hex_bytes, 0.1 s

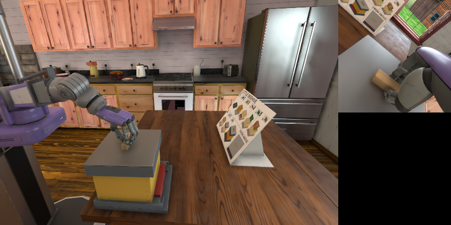R -146 292 501, 13 99 -2, 99 -13 -5, 15, tips 15 31 121, 21 60 122, 4 60 123, -12 61 120, -28 59 108. Base. Camera 494, -1 37 93, 100 3 0

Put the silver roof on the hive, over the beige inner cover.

7FF805801800800800D508008008008008008008008008007FF8138038018147FE800800800
